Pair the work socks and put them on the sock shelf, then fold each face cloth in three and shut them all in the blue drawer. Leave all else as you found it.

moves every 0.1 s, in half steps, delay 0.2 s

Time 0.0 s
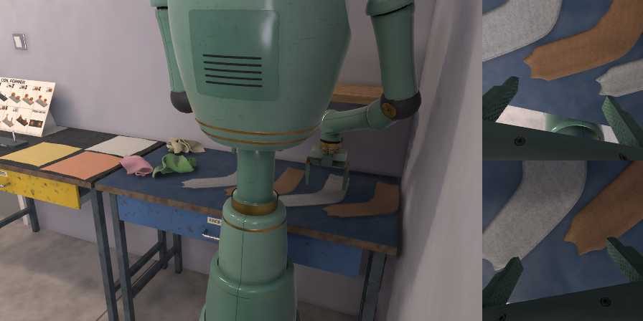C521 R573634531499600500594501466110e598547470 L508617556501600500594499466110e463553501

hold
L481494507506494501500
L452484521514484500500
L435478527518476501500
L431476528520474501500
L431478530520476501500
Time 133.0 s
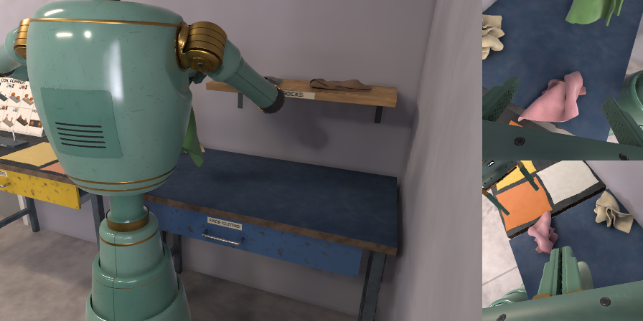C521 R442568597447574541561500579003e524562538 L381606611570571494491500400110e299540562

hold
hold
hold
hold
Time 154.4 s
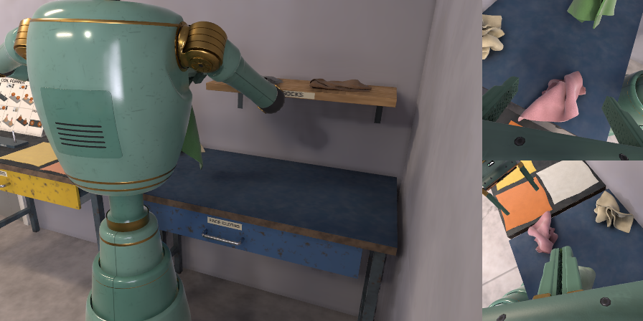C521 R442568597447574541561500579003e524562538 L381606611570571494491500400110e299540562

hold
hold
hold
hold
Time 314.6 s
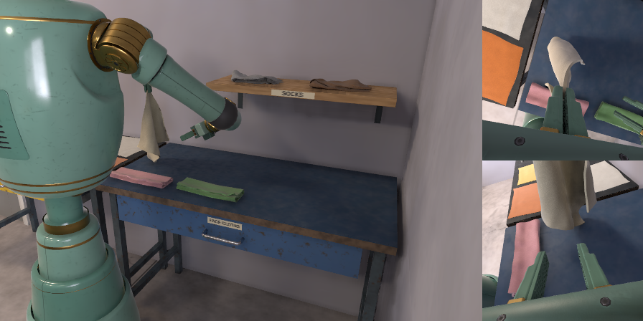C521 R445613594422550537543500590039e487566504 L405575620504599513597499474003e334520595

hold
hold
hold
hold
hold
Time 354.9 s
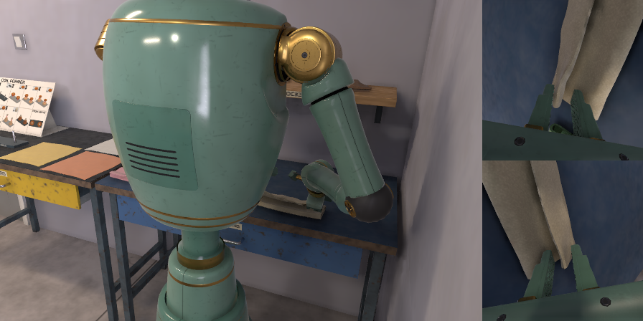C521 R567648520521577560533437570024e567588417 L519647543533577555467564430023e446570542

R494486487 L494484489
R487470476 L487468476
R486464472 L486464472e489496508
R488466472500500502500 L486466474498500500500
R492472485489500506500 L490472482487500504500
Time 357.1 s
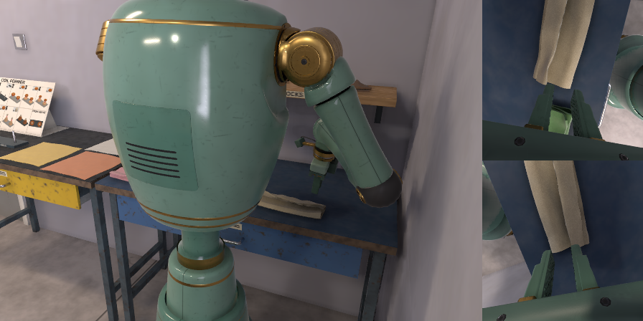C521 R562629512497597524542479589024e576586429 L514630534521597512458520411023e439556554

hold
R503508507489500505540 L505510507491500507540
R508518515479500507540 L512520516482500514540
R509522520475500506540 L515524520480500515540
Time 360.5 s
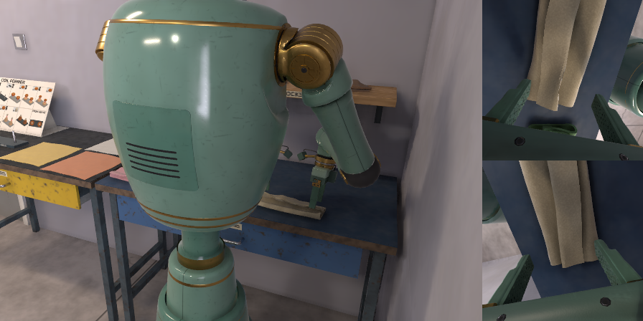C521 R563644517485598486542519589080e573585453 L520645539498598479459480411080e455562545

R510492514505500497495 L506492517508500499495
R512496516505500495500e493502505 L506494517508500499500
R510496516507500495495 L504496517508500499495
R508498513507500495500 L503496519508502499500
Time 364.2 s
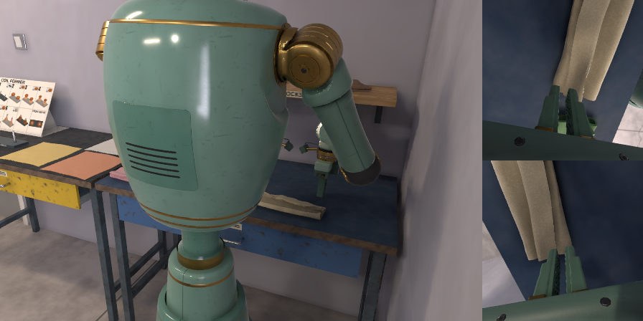C521 R569640524494600496542506591009e574585454 L522641548501600493458494410010e455558548

R498522500496500499500 L502524502
R498522500496500499500 L500522500498500502500
R498520498496500499500 L498520500498500502500
R500516498 L498516500
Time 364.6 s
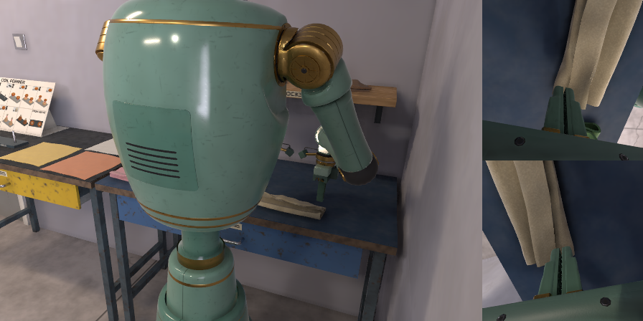C521 R568645523495600493542509590002e572585455 L522646548498600491458491410001e458560544

R502512498 L500512500
R500510498 L500510500
R498508498 L500510500
R500504500
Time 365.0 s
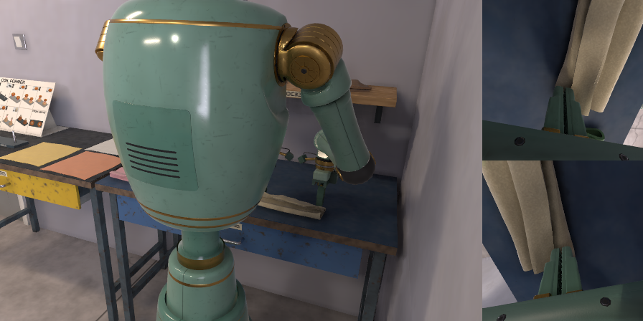C521 R568649523495599491542510590002e571585457 L522650548497599490458490410001e459562542

hold
R500500500
hold
hold
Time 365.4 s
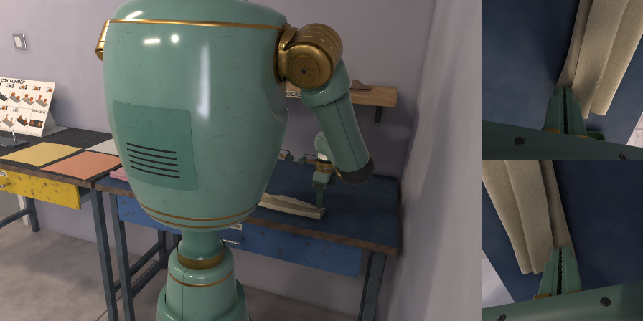C521 R568650523495599491542510590002e571585457 L522651548497599490458490410001e460563541

L498502498
R500502500
R500504500 L500502500
R498504500 L500502500
R498504498
L500502500
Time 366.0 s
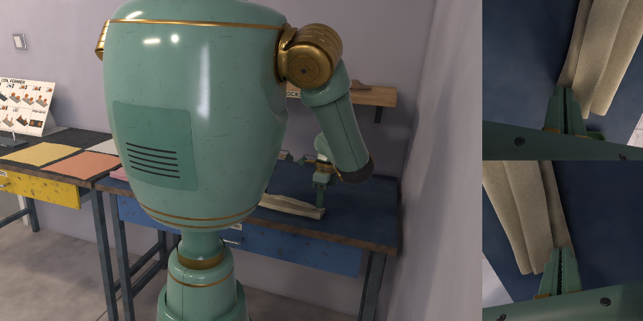C521 R568651523495599491542510590002e571585457 L522651548498599490458490410001e460563541

hold
L500502498
hold
hold
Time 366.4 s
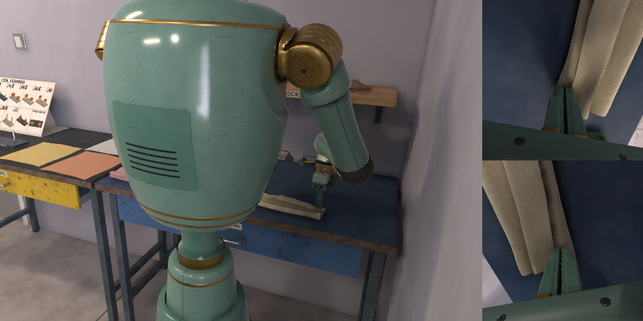C521 R568651523495599491542510590002e571585457 L522652548497599490458490410001e460563541

hold
R500502500495500503500 L500500500495500503500
R500504500489500506506 L500502498491500507507
R500502500487500506500 L501504496487500506500
R498502498487500506506 L499502496487500506504
R497502493 L497500493491500505500
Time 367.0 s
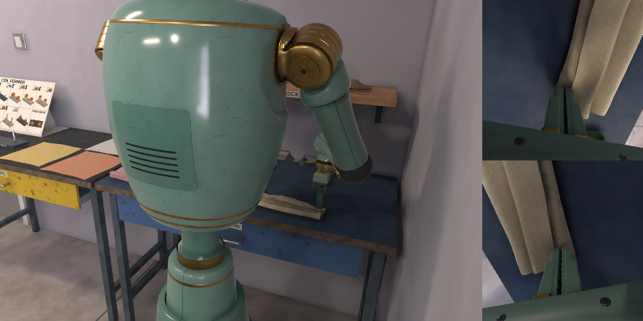C521 R568652523493599487542515590005e570585459 L522652548495599486458485410006e463563539

R497500493498500502505 L497502493498500502505
R497502493500500500500 L497502493502500498500
R497502493505500497505 L497500495505500497505
R497502493507500497500 L497502495507500497500
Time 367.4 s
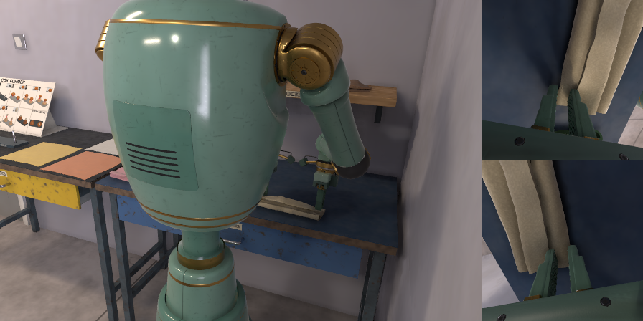C521 R568652522489598481541522589015e570584462 L522652547492598480459478412015e466564536

R497502493507500497504 L497502493507500497504
R497500493507500497500 L497500493506500499500
R497500493507500497505 L497502493504500499505
R497502493 L497502493505500497500
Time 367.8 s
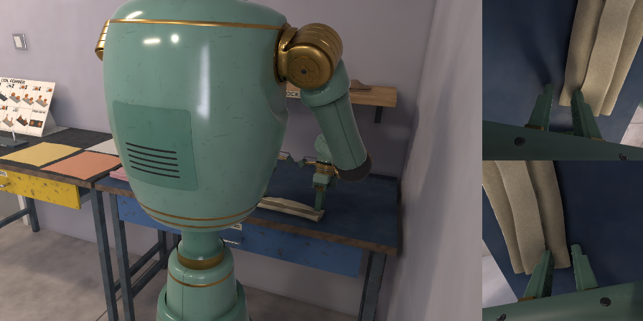C521 R568652522491598484541518589024e570585459 L521653546494598483458482411024e462564539

R497502493504500499505 L497502493505500497505
R497502493504500499500 L497502493504500499500
R497502492504500499500 L497502493
L497500495502500500500
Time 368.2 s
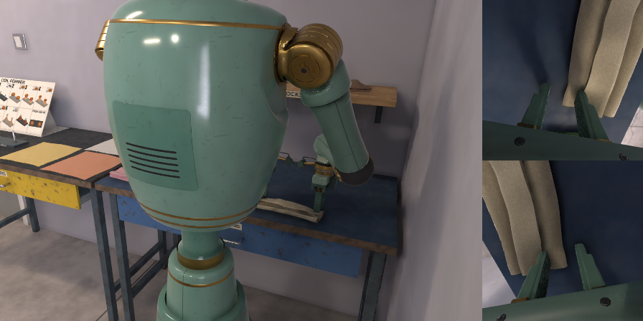C521 R567652520493599489542513590033e571586455 L521653545496599488458487410033e460564540

hold
hold
R502502502 L502502502
R503502507 L503502507
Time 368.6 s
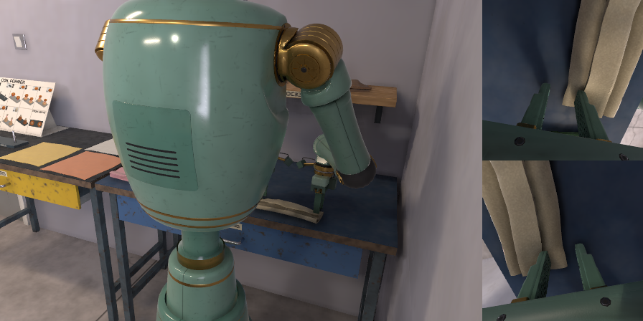C521 R567652520493599490542511590033e571586454 L520653544496599489458488410033e459564541

R505502509 L505502511
R506502511 L504502513
R506502511 L504500513
R505502511 L504500513
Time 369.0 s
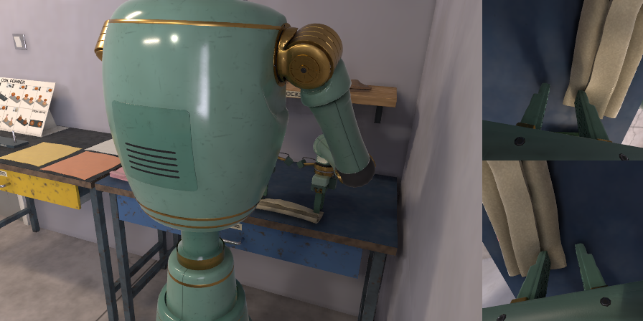C521 R567652520493599490542512590034e571586455 L521653545496599489458488410034e460564540

R505500511 L505500511
R504498513 L505498509
R505488511 L503488507
R501476504500500498512 L502478502500500500512
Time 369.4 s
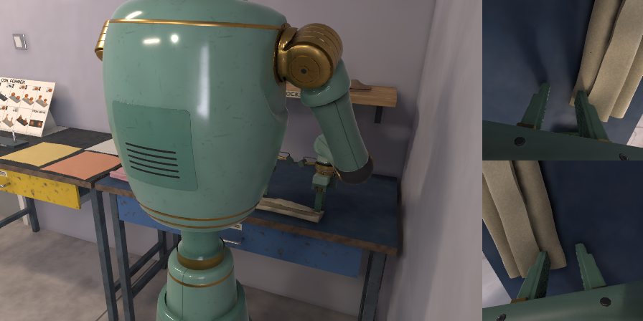C521 R568652522493599490542512590034e571585457 L521653548496599489458488410034e461564539

R497470492496500501500 L495472491496500501500
R493468479489500505500 L487468480490500503500
R494468473487500506500 L483468477485500506500
R496468473487500506500 L483470477485500506500
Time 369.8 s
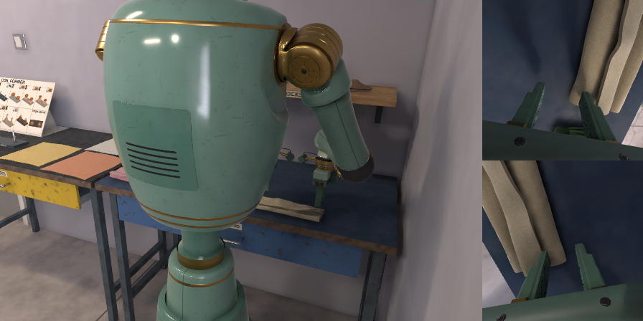C521 R568648523493599489542513590034e572585458 L522649548495599488458487410046e460562541

R494468471485500506500 L483468475487500506500
R494470475485500506500 L483470475487500506500
R496480483 L490482486
L497494495496500501500
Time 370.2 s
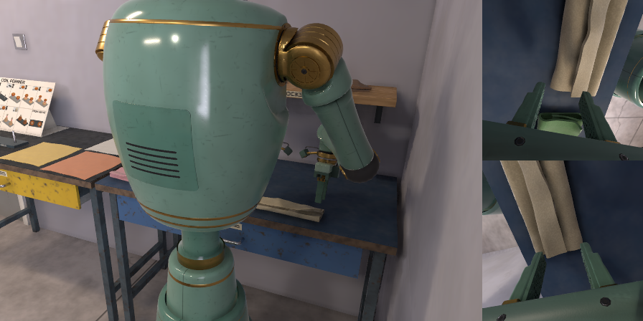C521 R567641517489597479541524588046e574584457 L518642543492597478459476412046e456560545

hold
hold
L497504490491500505500
L497508481482502510500
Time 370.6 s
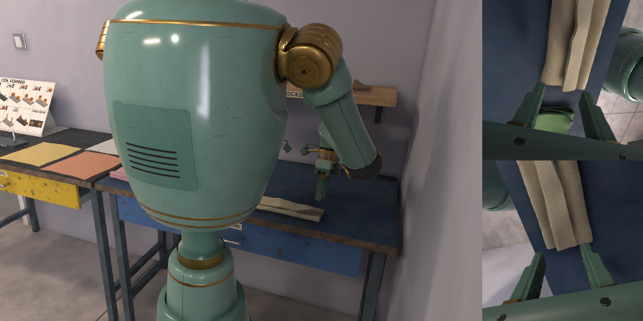C521 R566638515487596475541528587046e575583456 L517640541490596474459472413046e455560546

L497508477480502509500
L495510479480500509500
L496514485485500508500
L497520490489500505500
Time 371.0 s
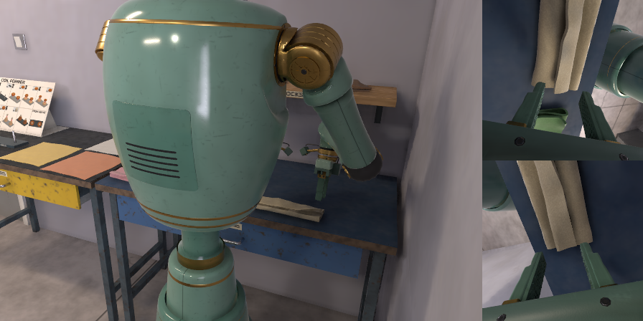C521 R566638515487596475540528587046e575583457 L516641538486593466460463416046e459561543

L497520492492500503500
L497516493493500503500
L495510491
L494504487
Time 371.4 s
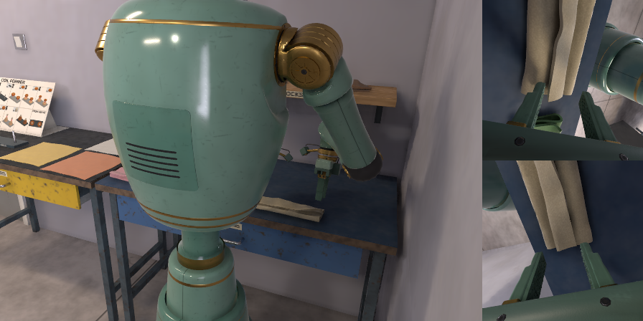C521 R566638515487596475540528587046e575583457 L515645535481587455462451421046e465563537

L494500487
L494498489
L495492489
L495486493
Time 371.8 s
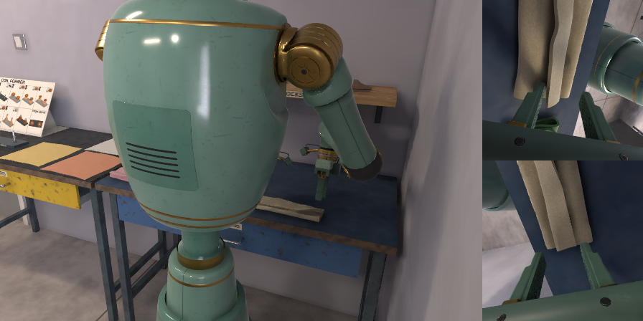C521 R566638515487596475540528587046e575583457 L514647533480586454463450422046e465565536

L495486493502500498500
L494488489507500497500
L494494487510500497500e477492519
L495500489511500495500
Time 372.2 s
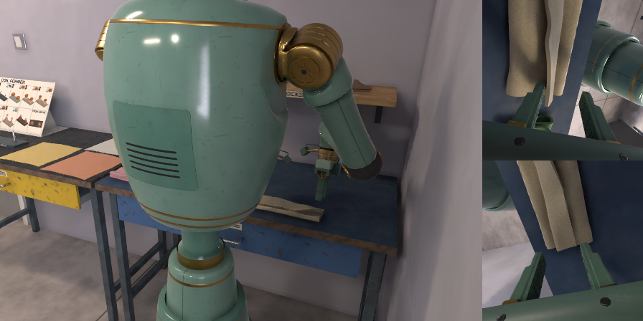C521 R566639515487596475540528587046e575583457 L513644531481587455462451421046e461565539

L495500491511500494500
L495500491511500494500
L497500493
hold
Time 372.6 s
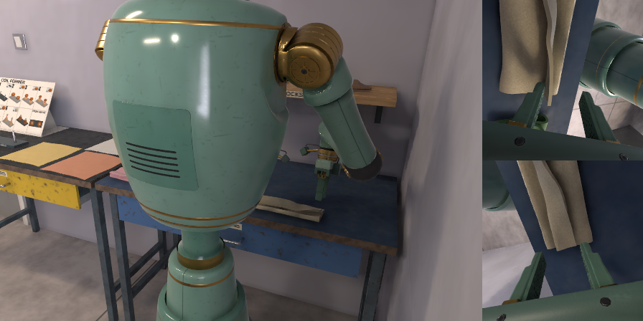C521 R566639515487596475540528587046e575583457 L512644528484591462461459418046e455564543

hold
L500498500
hold
hold
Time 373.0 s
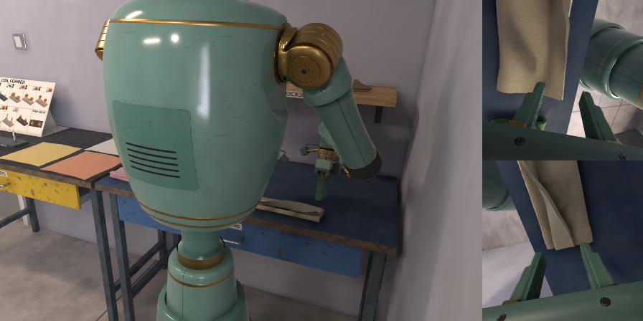C521 R566639515487596475540528587046e575583457 L512644528485592465460462417046e454564544

hold
hold
hold
R498506500492500503500
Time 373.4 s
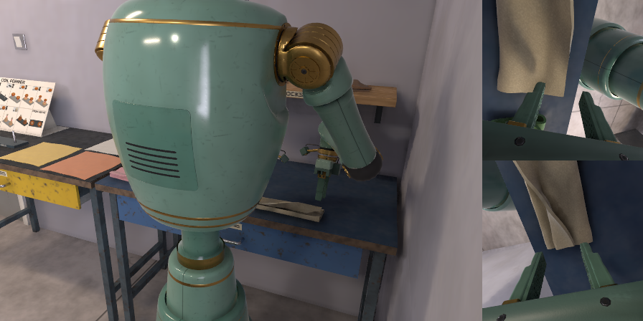C521 R566638515487596475540528587046e575583457 L512644528485592465460462417046e454564544

R496512499485502508500
R496514499484502510500
R496512497485500508500
R497512495487500506500
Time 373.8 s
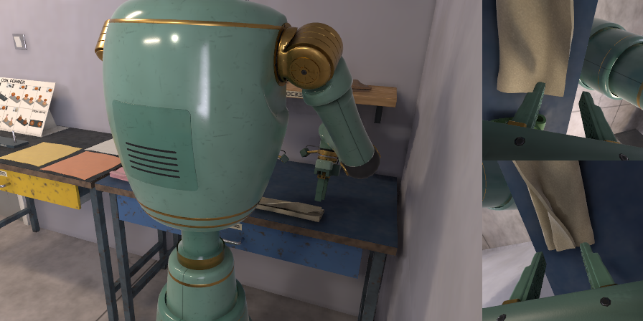C521 R566640515484594470540534585046e574582460 L512644528485592465460462417046e454564544

R497514493492500503500
R495514493492500503500
R495514491493500503500
R495508489496500501500
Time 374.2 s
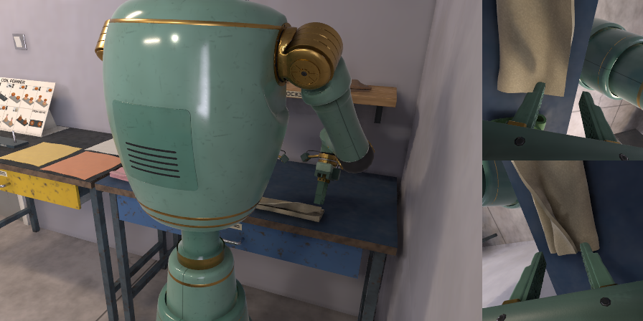C521 R565643514480590461538544581046e572581465 L512644528485592465460462417046e454564544

R494500487
R492496487
R492496485
R492490483502500500500
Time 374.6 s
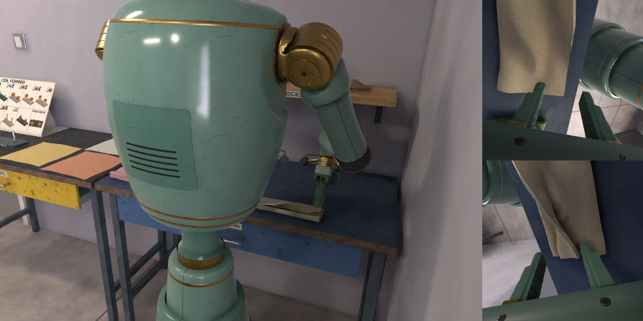C521 R564645512479588457538548579046e572581465 L512644528485592465460462417046e454564544

R490484482504500499500e506508471
R493486481507500497500
R491492478511500495500
R489498476513500494500
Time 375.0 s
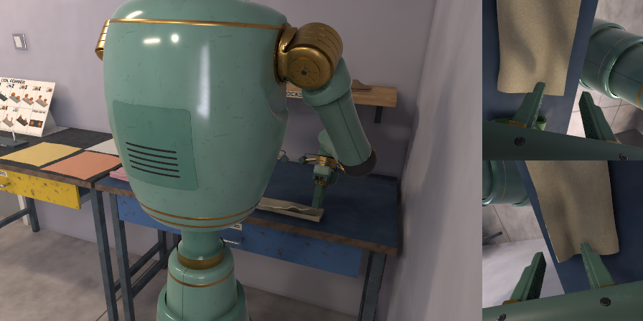C521 R562643509479589459538546580046e573583460 L512644528485592465460462417046e454564544

R491504477515500494500
R492508483513500494500
R494510489509500495500
R495508491507500497500
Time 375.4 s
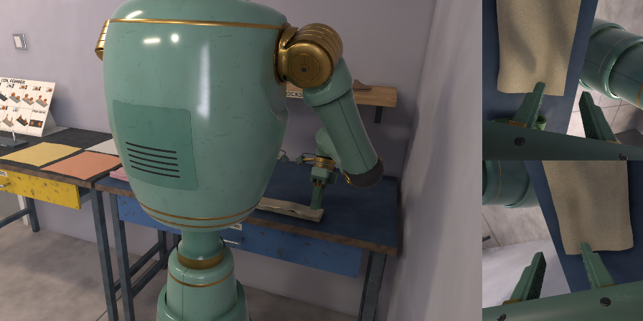C521 R561642504483593468540536584046e574585449 L512644528485592465460462417046e454564544

R497506492507500497500
R497504495
R498502498502500500500
hold
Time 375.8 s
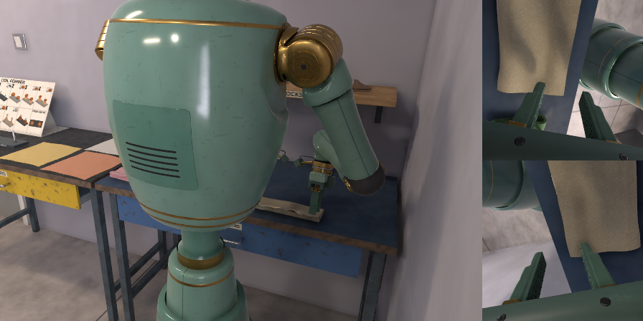C521 R560644502486595473541530586046e573587444 L512644528485592465460462417046e454564544

hold
R502484502 L495476509513500494500
R501472506500500498509 L487456518526500490493
R500480514507500497500 L485468520530498488500
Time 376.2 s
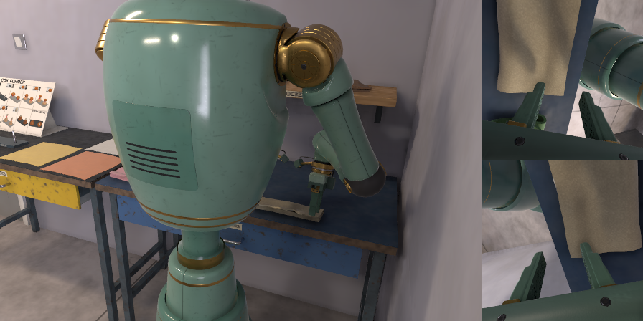C521 R559645501486596475541529587046e573587443 L512644528485592465460462417046e454564544

R499494520512500498500 L487488518530498488500
R501500522513500496500e484510496 L491496517528500488500
R503500521513498496500 L490496517528500488500
R501500520515498494500 L490496517530500488500
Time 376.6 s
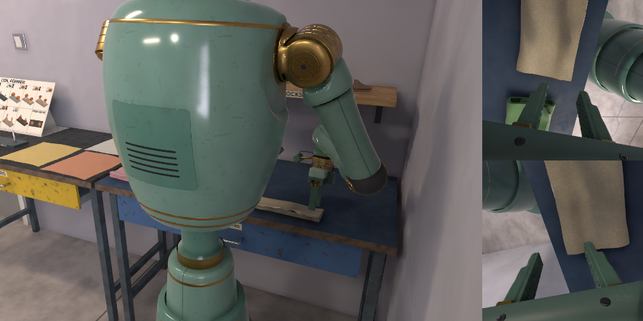C521 R560641504488597479541524588055e574586444 L509637532494599485459484410039e446559550

R501498522515500494500 L490496517530500488500
R501498522515500496500 L490494517530498488500
R501500522515498496500 L490494517530498488500
R501500520515498494500 L490494517528500488500
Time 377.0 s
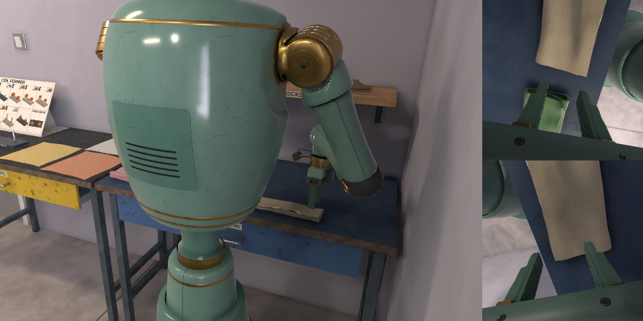C521 R560641509492599490541513590055e572588443 L507636536504600508458509410039e441558552

R501500518515500496500 L489494519528500488500
R500500512508500497500 L489492519530500488500
L490490517530500488500
L490492517530498488500
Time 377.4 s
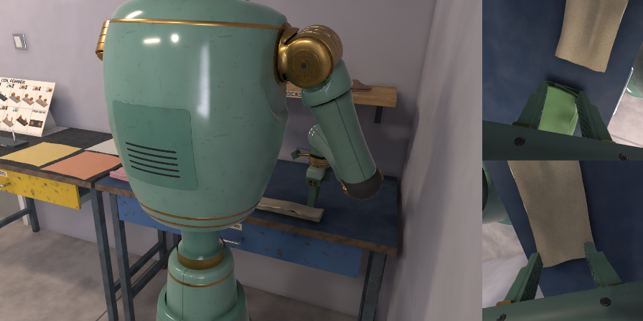C521 R561641514495600501541502591055e571588442 L505635540513595530461532414039e437559552

L490492517530498488500
L490492515530500488500e493514493
L490490517530500486500e493514491
L490488517530498488500e492518489
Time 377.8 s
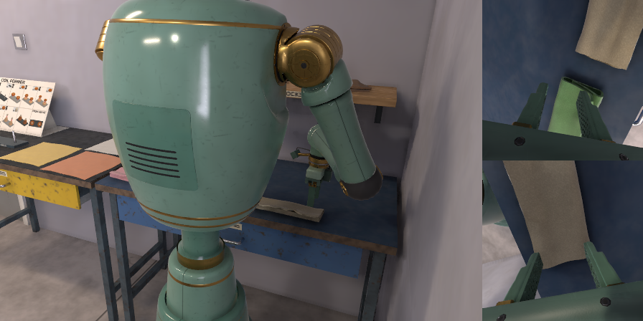C521 R561641515496600502541500591055e571588442 L503633544521584550466554423039e434562551

L490488515530498488500e490520486
L490488515530500488500e490520486
L488488514528500488500e490518486
L493492509519500493500
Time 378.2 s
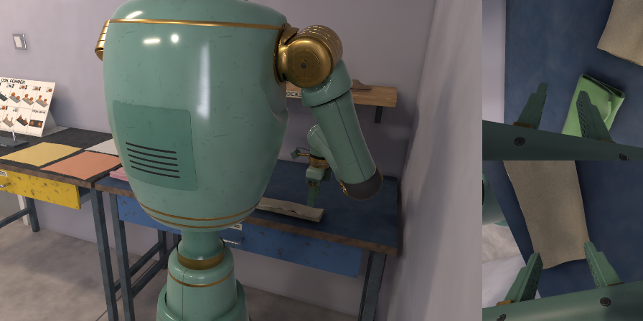C521 R561641515496600502541500591055e571588442 L501630548528568568473573438039e432565549

hold
hold
hold
hold
